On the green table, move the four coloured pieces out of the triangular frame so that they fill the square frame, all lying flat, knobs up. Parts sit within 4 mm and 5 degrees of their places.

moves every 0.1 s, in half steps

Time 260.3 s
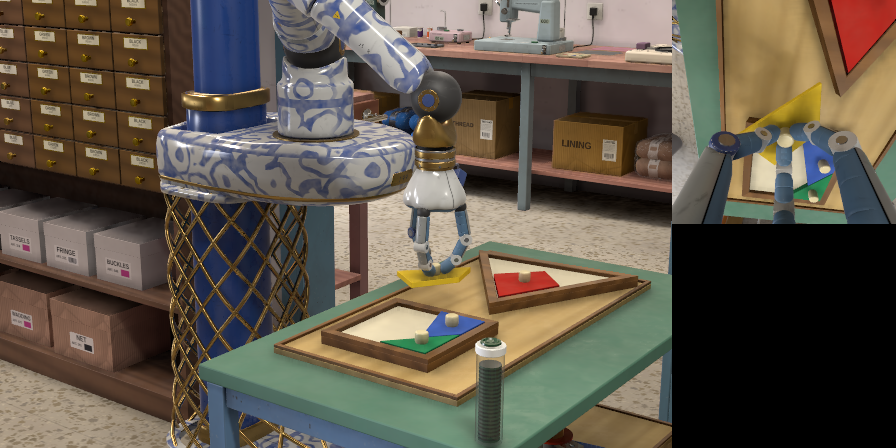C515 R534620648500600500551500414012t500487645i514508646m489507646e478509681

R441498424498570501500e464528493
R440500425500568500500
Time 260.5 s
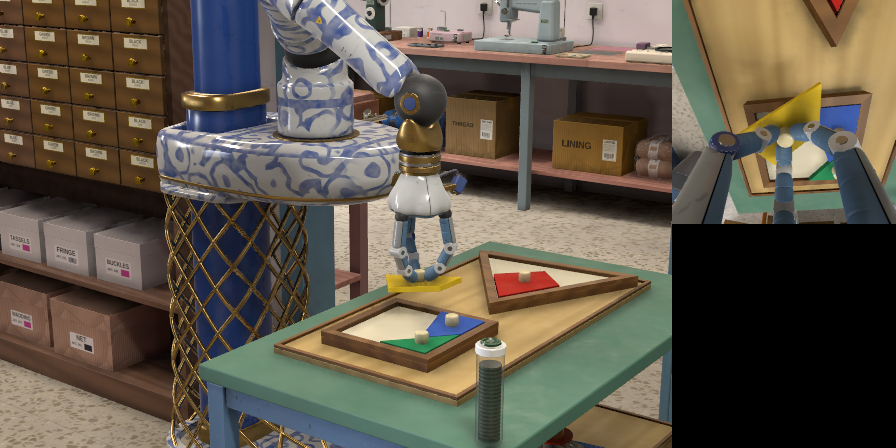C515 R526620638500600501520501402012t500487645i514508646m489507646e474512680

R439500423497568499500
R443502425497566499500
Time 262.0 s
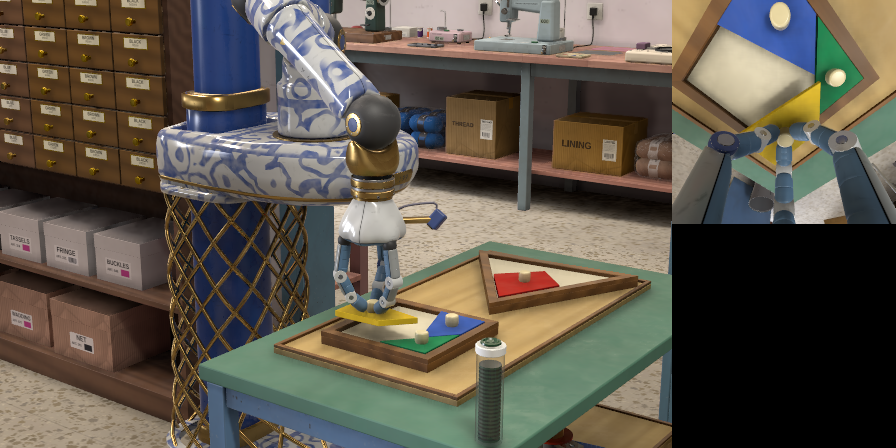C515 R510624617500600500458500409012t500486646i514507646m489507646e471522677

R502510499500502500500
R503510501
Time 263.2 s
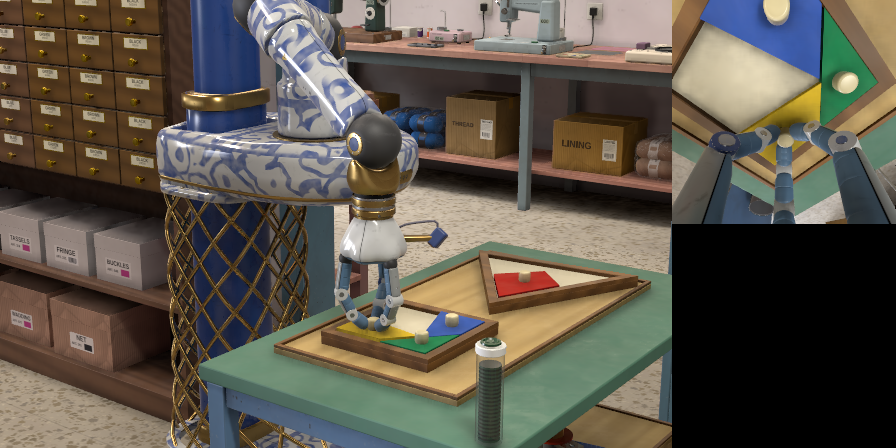C515 R510630617500600500457500410012t500487646i514507646m489507646e472526676

hold
hold
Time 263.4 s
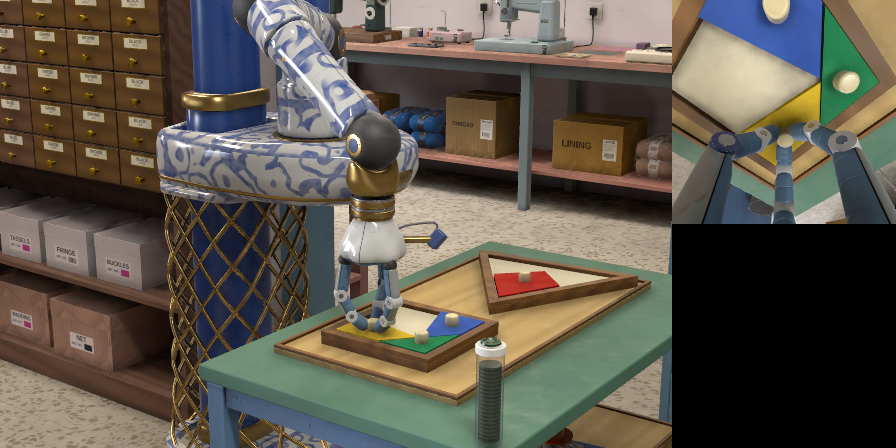C515 R510631617500600500457500410012t500487646i514507646m489507646e472526676

R498500501
hold
Rt501511494i484491490m515492491
R500500500t500504498i494497497m505497497
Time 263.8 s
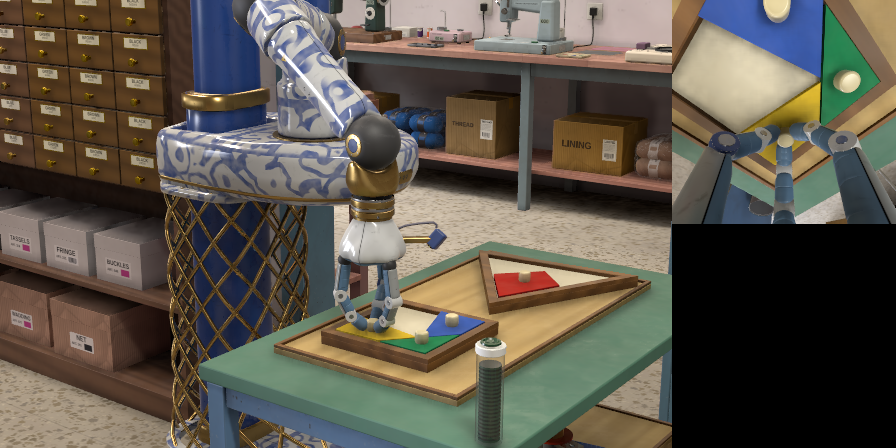C515 R510631617500600500457500410012t500487646i514507646m489507646e472526676

R500502500t500499500i501500500m499500500
Rt500499500i501501500m499501500
R500500500t500498500i501501500m499501500
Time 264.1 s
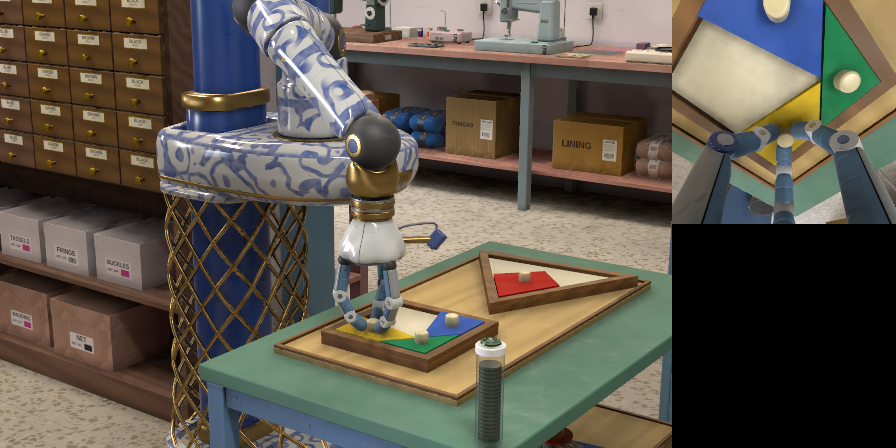C515 R510631617500600500457500410015t500485646i516508646m488507646e472526676

R500492500t500498500i501501500m498501500
R500482500t500494500i505503500m493504500
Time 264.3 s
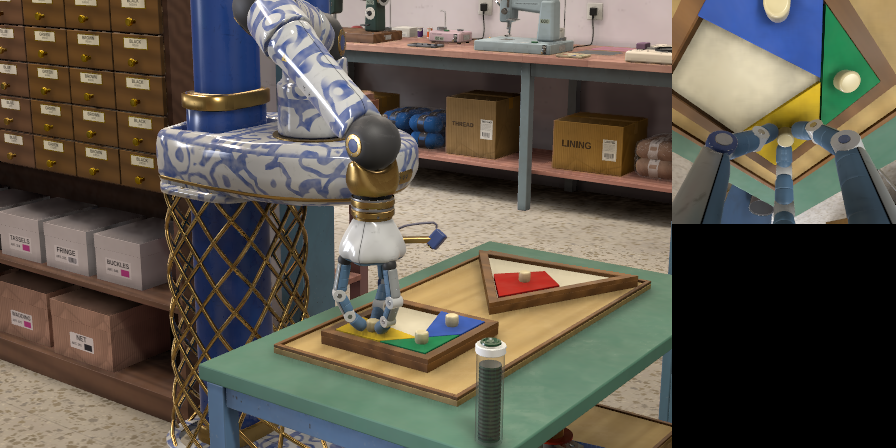C515 R510630617500600500457500410017t500484646i516509646m487508646e472526676

R502466503t500492500i506504500m492504500
R510456508500498500500i504503500
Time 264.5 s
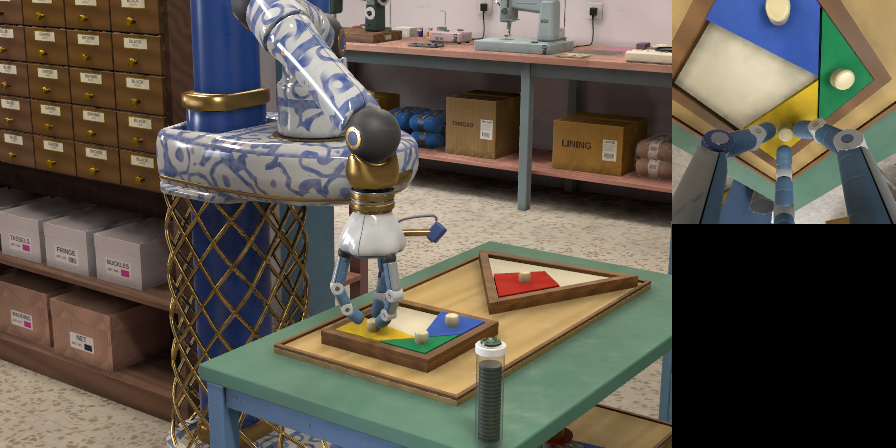C515 R510627617500600500457500410026t500480646i519510646m483510646e472524676

R526462521500494500500
R543478539502490499500t500499501e499482506
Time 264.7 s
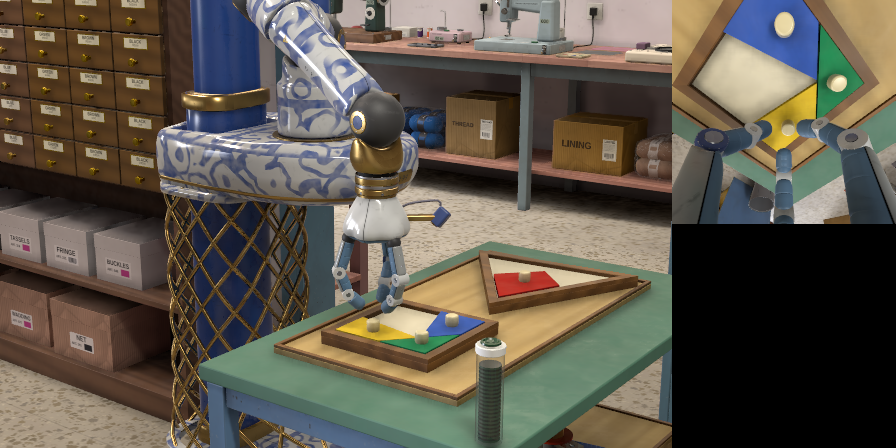C515 R511623618500600500458500409031t500477646i521512646m480511646e472520678

R563490554502486499500e505486504
R579498567500484500500
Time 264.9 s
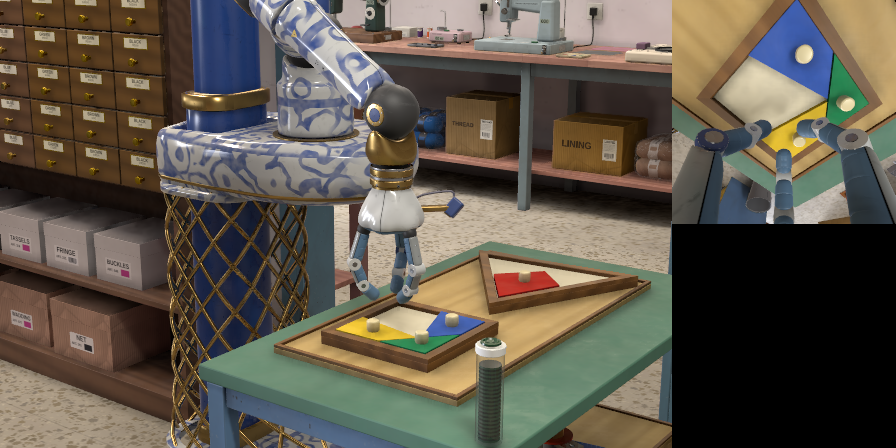C515 R519622625500600500463500407032t500476647i521512646m479512646e472518678

R590500577500482500500
R592500580500480500500
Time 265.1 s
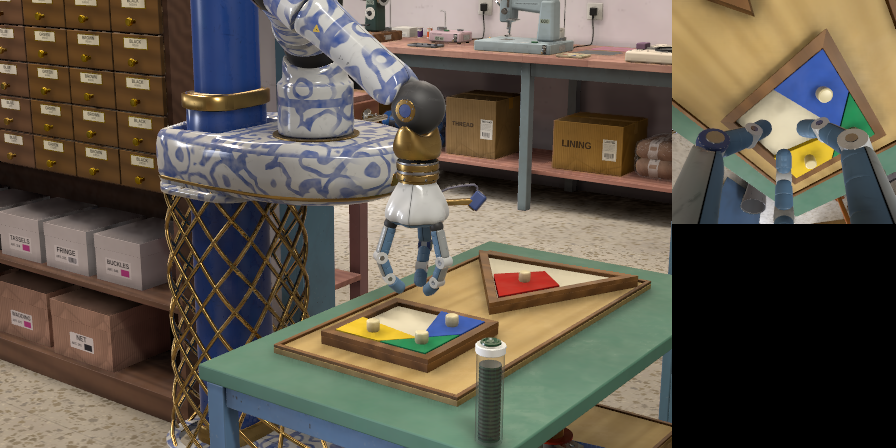C515 R529622633500600500470500405032t500476647i521512646m479512646e476516678

R592498580500480500500
R594500582502480499500
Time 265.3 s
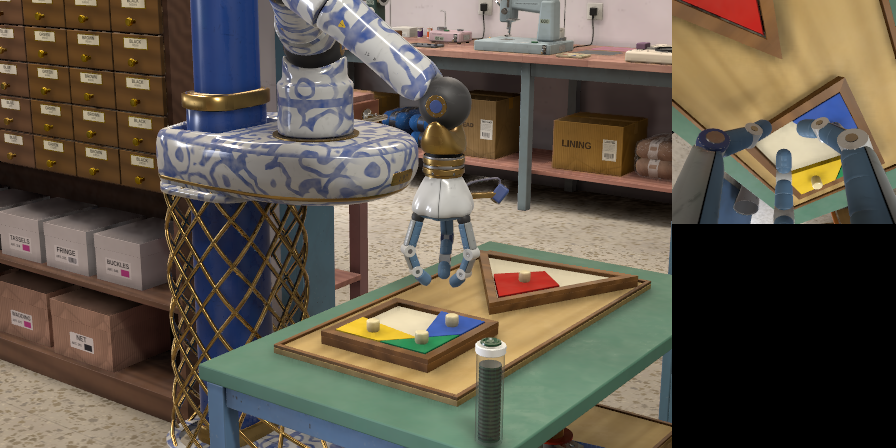C515 R539622642500600499477499403032t500476647i521512646m479512646e482513679

R594500582502480499500
R594500582502480499500
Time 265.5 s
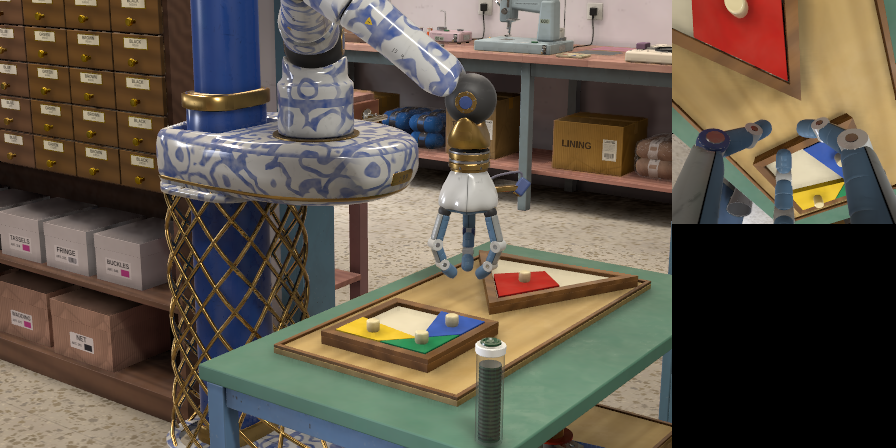C515 R549622651500600499485499401032t500476647i521512646m479512646e488512679

R590502580502480499500
R584506574500482500500
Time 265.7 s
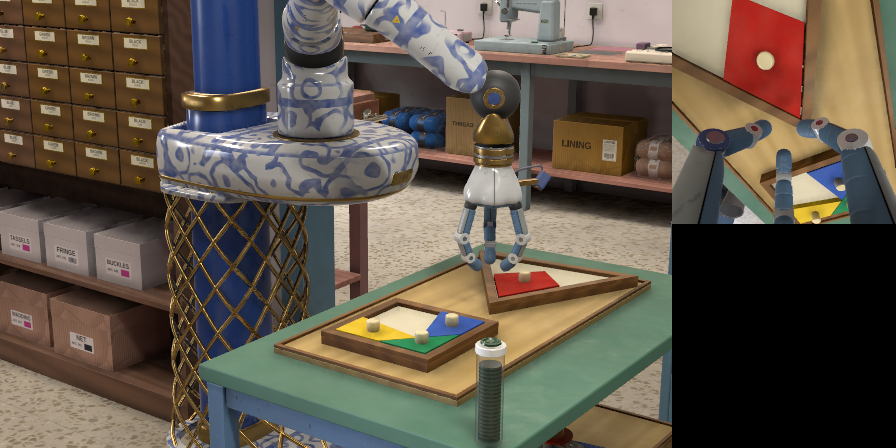C515 R559622660500600500492500400032t500476647i521512646m479512646e495512679

R569512560500484500500
R552516545502488499500
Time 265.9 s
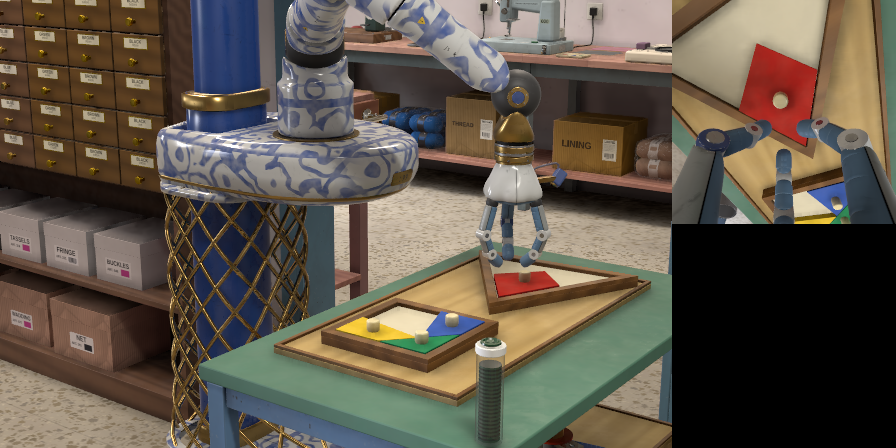C515 R567623667499600499498499400032t500476647i521512646m479512646e502513679

R530512526502494499500
R515508512
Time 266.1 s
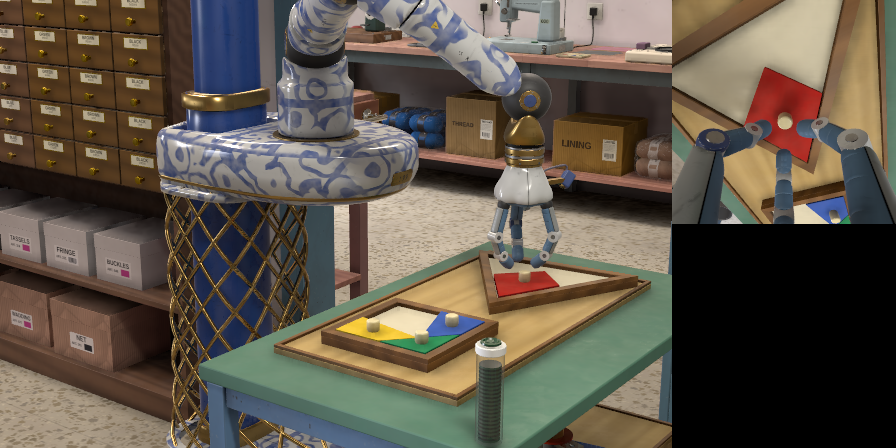C515 R570624670500600500501500400032t500476647i521512646m479512646e505514679

R505504504
hold
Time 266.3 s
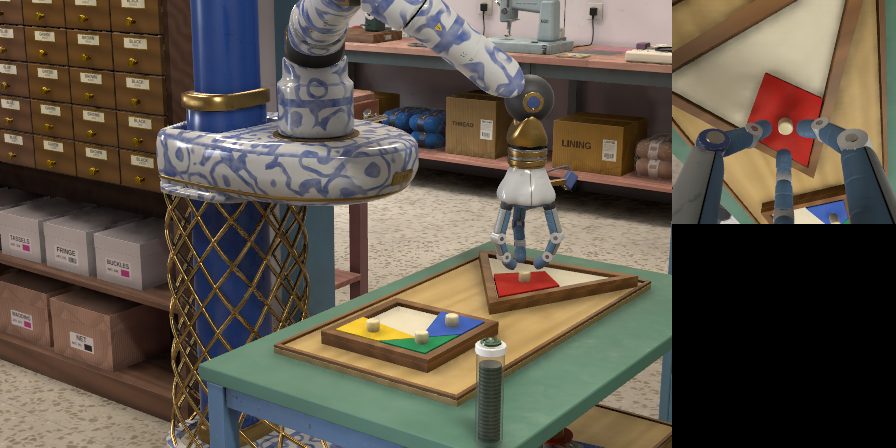C515 R571625670500600500501500400032t500476647i521512646m479512646e506515679

hold
hold
hold
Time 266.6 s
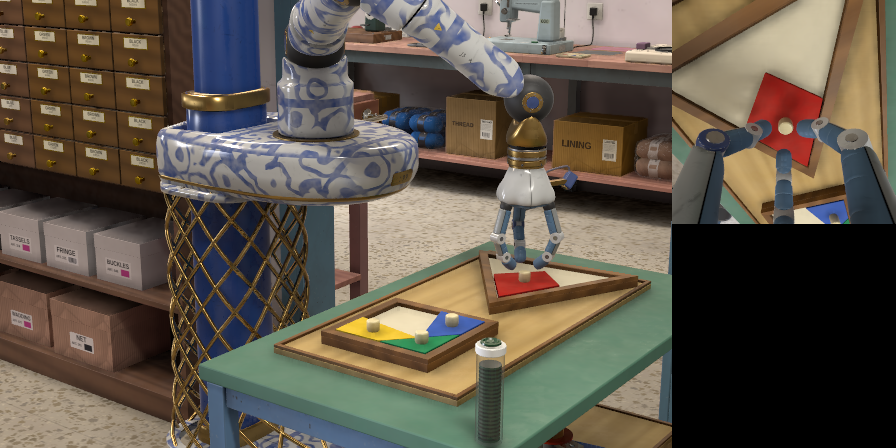C515 R571625670500600500501500400032t500476647i521512646m479512646e506515679

R503506501t500506500i497498501m504498501
R506514501
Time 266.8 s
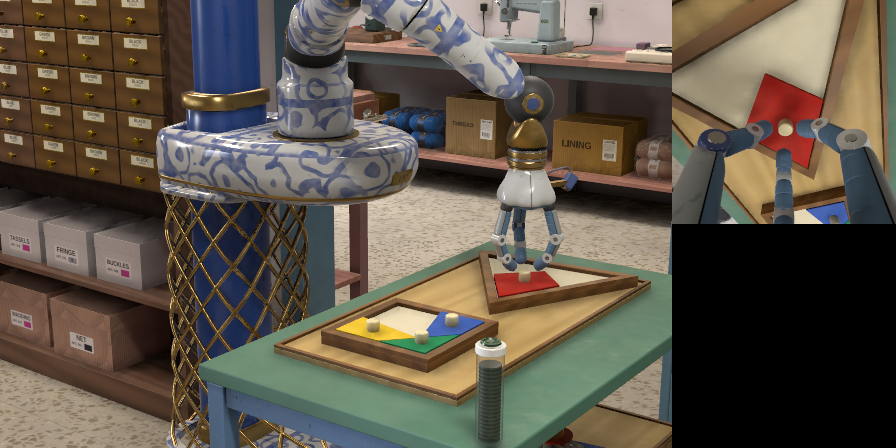C515 R571626670500600500501500400031t500477647i521512646m479512647e506515679

R504520499t500506500i496498500m504498500
R502522499t500506500i495497500m506497500
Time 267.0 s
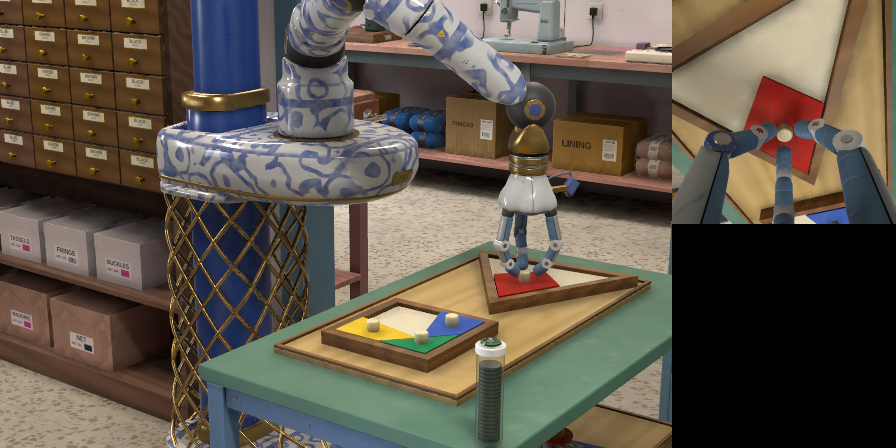C515 R572628670500600500501500400023t500482647i518510647m483510647e507517679

R502518499t500506500i495497500m506497500
R500510500t500506500i495498500m505497500
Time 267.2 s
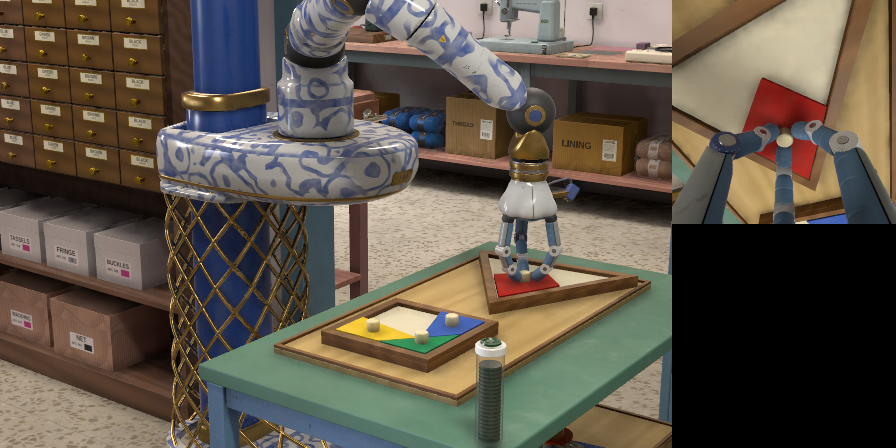C515 R572630670500600500501500400017t500485647i516509647m485509647e508518678

R500504500t500501500i495497500m501499500
Rt500504498i496498498m505497497
Rt500510495i488493493m513492493
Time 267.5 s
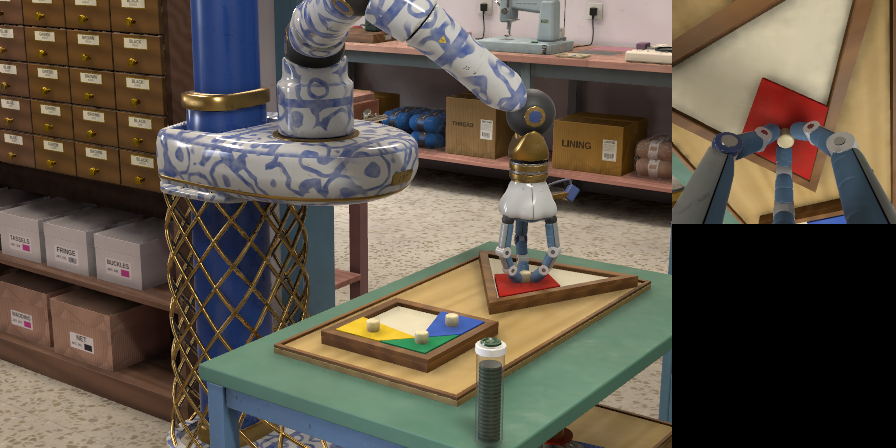C515 R572631670500600500501500400014t500487647i514508647m486508647e508519678

Rt500514493i484491490m518490490
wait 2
R500492500
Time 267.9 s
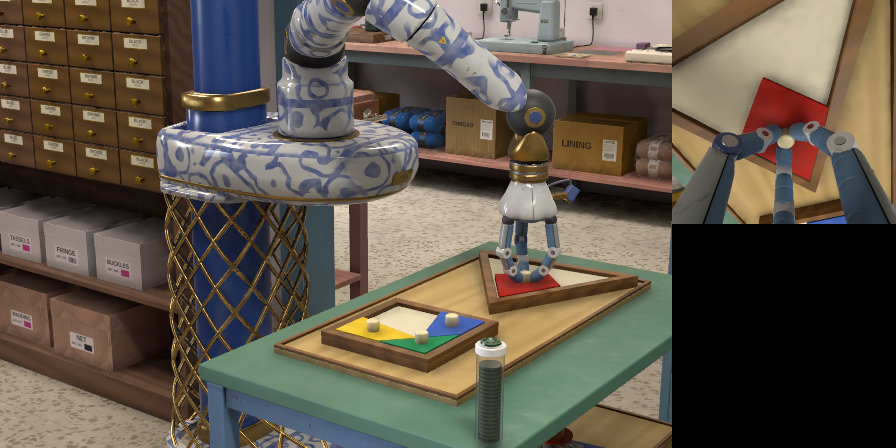C515 R572631670500600500501500400012t500488647i513508647m487507647e508519678

R500482500500498500500
R496464498
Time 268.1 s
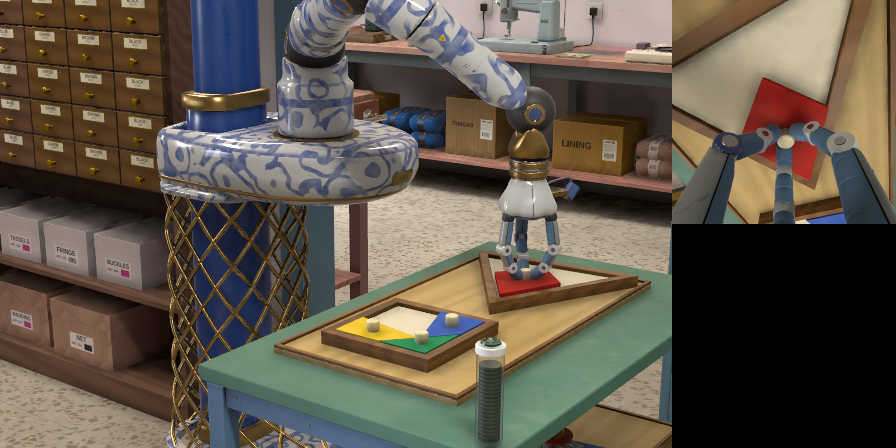C515 R572629670500600500502500400012t500488647i513508647m487507647e507518678

R491452494500496500500
R476460482500490500500t500513493i484491490m517490490
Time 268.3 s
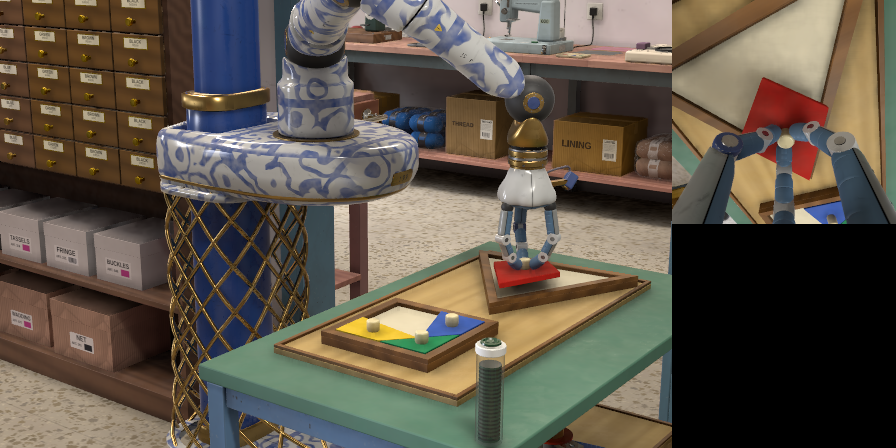C515 R572625670500600500502500400012t500488647i513508647m487507647e505514679

R459476467500482500500t500515492i482489488m519489488
R437490453500474500500t500516491i480488487m521488486
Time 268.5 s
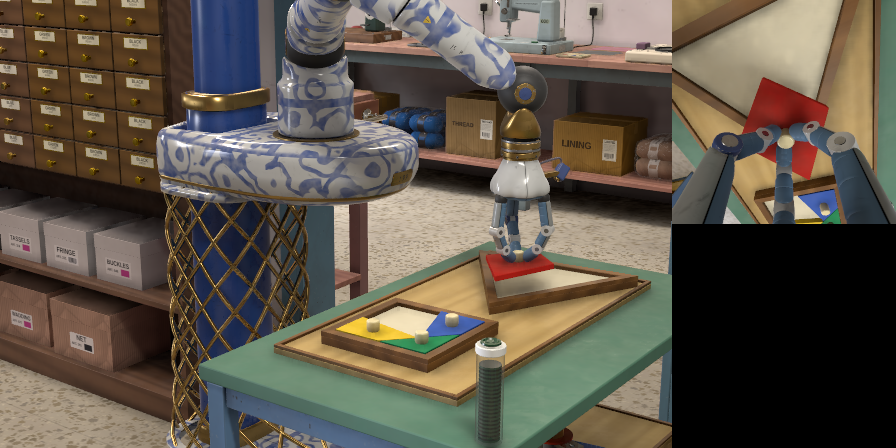C515 R567621666500600500509500400012t500488646i513508646m487507647e500513679

R422496442501466502500t500517490i479488486m522487485
R414498433501462502500
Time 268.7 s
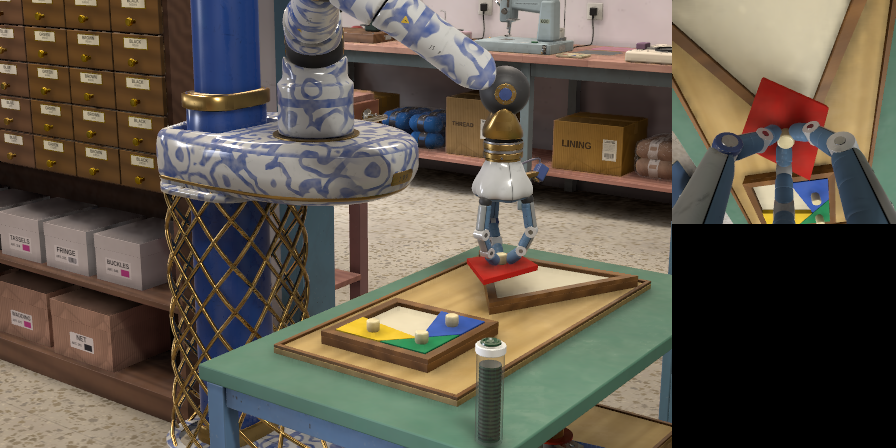C515 R561621662500600500518500402012t500488646i513507646m487507647e493513678

R409500429501460502500
R407500430500460500500
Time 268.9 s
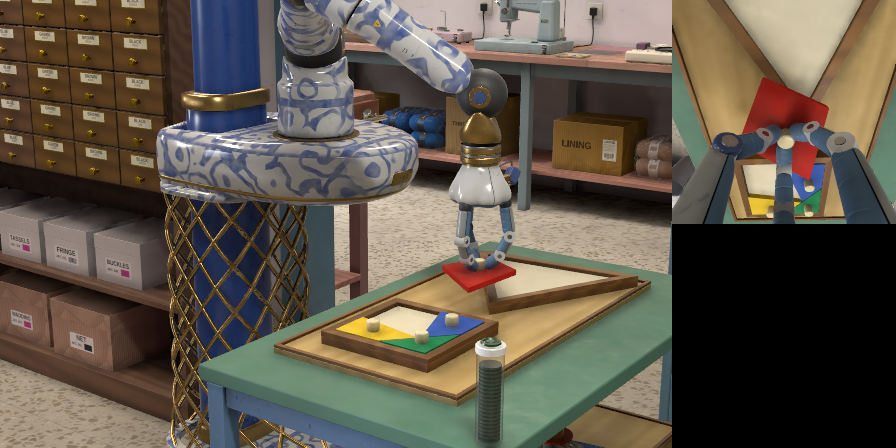C515 R551620654500600500532500405011t500488646i513508646m487507647e484515678

R409500429498460501500
R411502432499462503500
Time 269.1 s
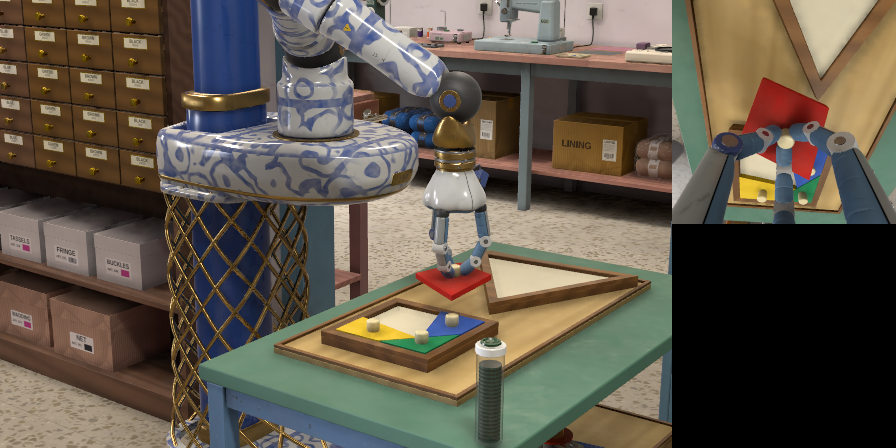C515 R541620647501600500546500411011t500488646i513508646m487507647e477517678

R417506438501464502500
R434510448500470500500
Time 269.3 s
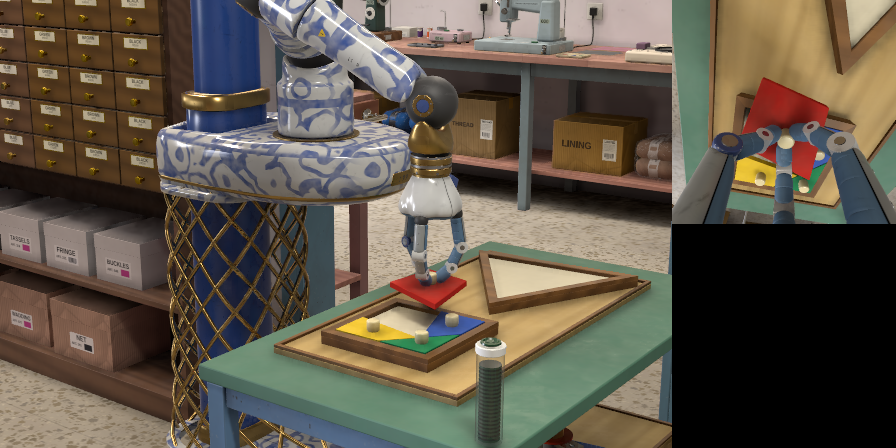C515 R532621639500600500558500419011t500488646i513508646m487507647e471520678

R450514461498478501500
R470512477498486501500
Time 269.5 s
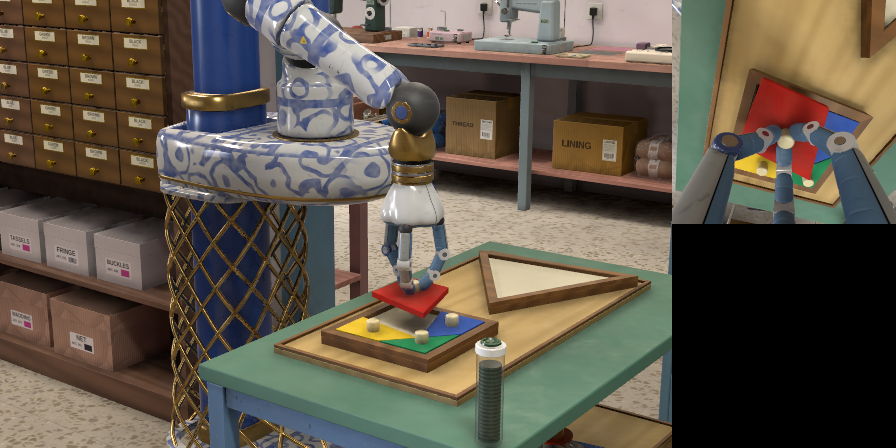C515 R524623633501600500568500426011t500488646i513508646m487507647e467522678

R486508490
R497502495498498501500
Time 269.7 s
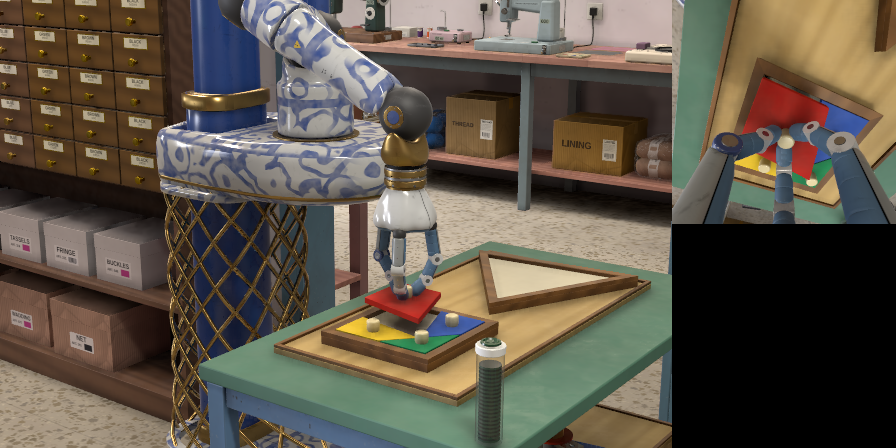C515 R522624632500600500570500428011t500488646i513508646m487507647e467523678

Rt500514493i482489489m519489489
Rt500511494i485491491m516491491
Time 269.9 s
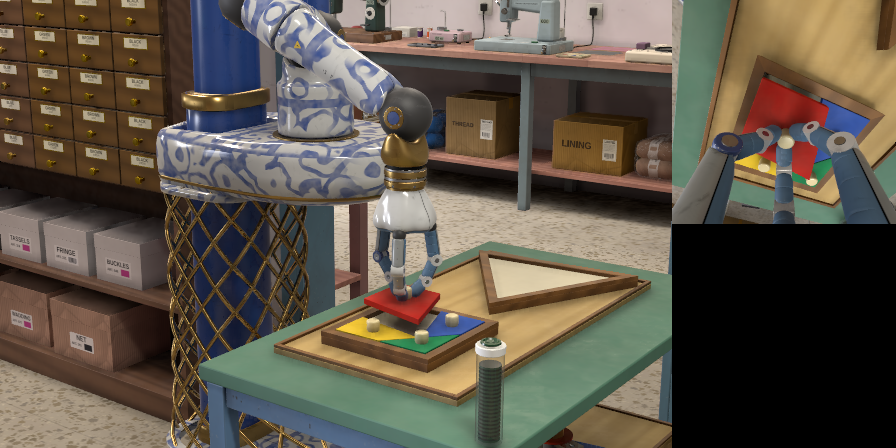C515 R522624632500600500570500429012t500488646i513508646m487507647e467523678

hold
R500500500
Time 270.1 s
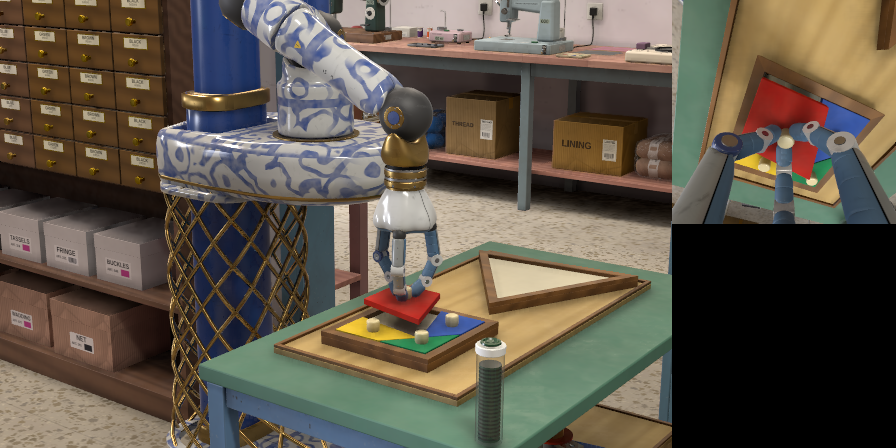C515 R522624632500600500570500429012t500488646i513507646m487508647e467523678

R500504500
R500508500500498500500
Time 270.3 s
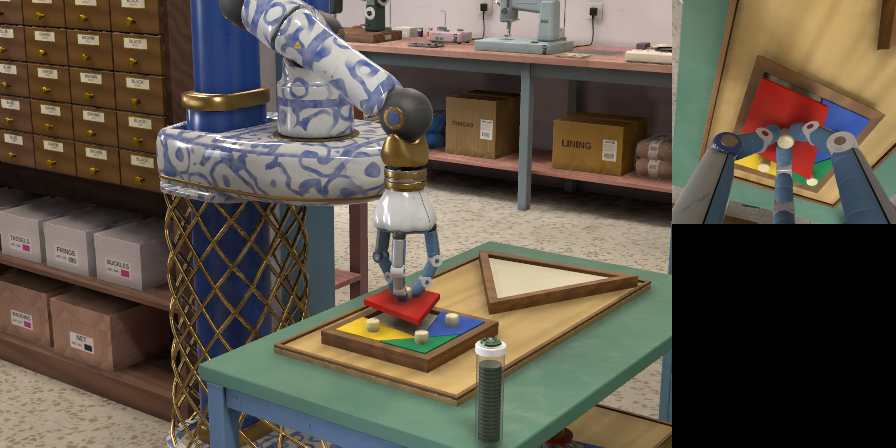C515 R522624632500600500570500429012t500488646i513507646m487507647e467523678

R501510502
R499512503
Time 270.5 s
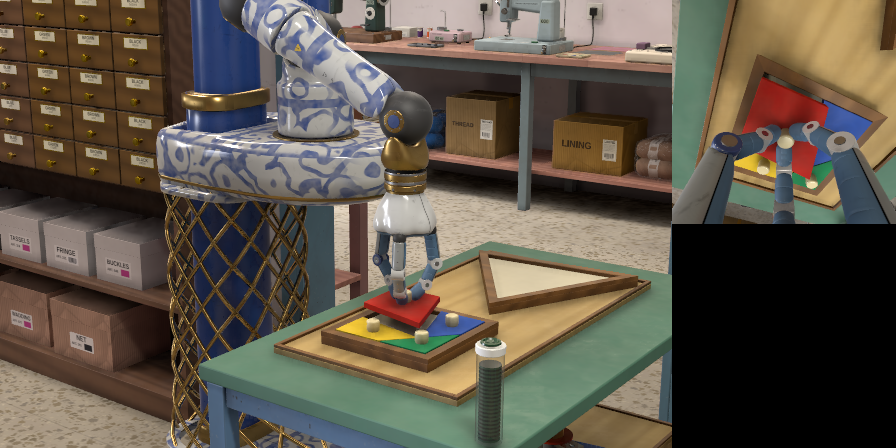C515 R522625632500600500571500429012t500488646i513507646m487507647e467524677

R498512501
R500510500
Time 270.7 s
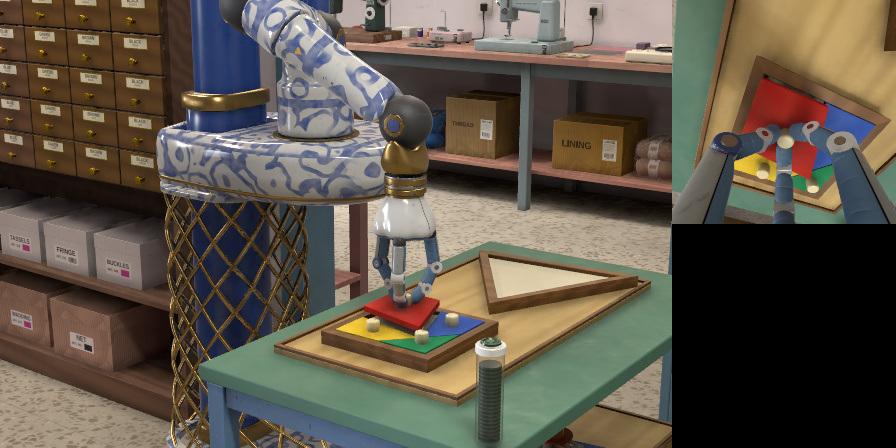C515 R522627632500600500571500429012t500488646i513507646m487507647e467525677

R500510500
R500510500
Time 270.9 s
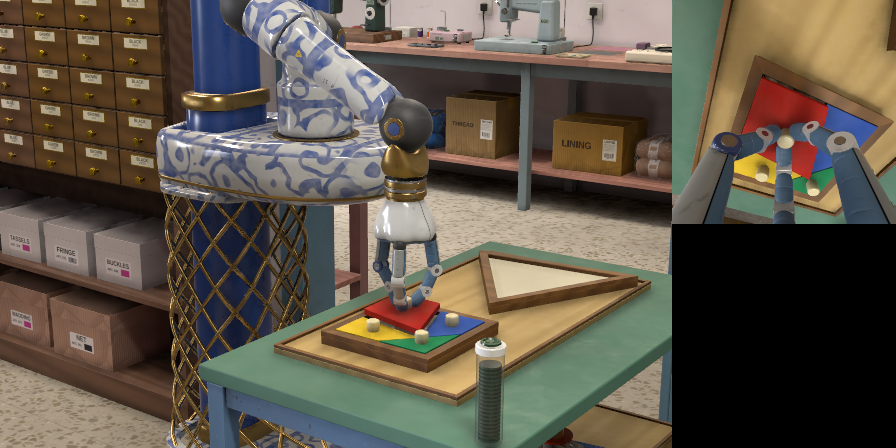C515 R522628632500600500571500429012t500488646i513507646m487507647e467526677

R500510500
R500510500
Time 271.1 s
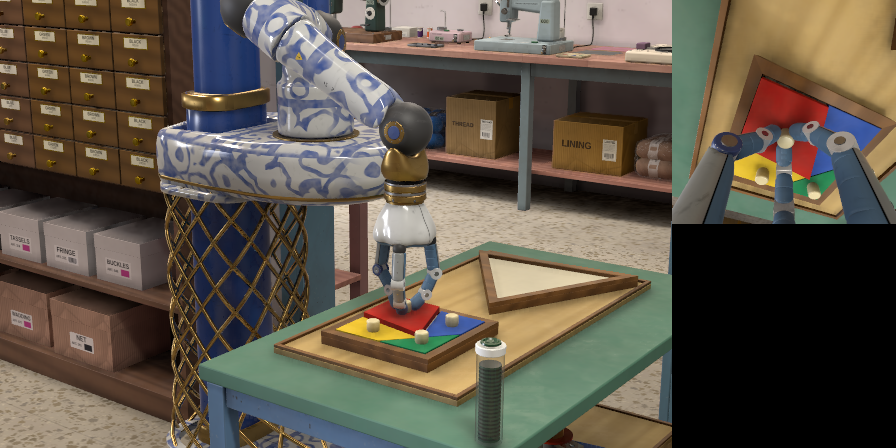C515 R522629632500600500571500429012t500488646i513507646m487507647e467526677

R500508500
R500506500
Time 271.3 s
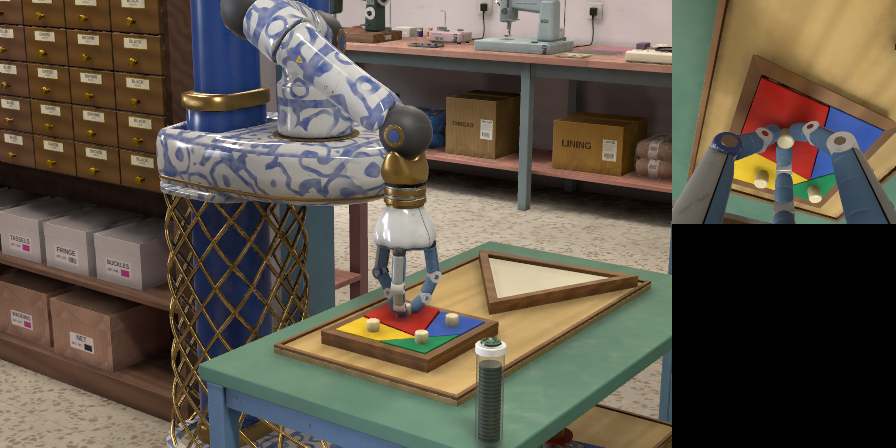C515 R522630632500600500571500429012t500488646i513507646m487507647e468527676

hold
hold
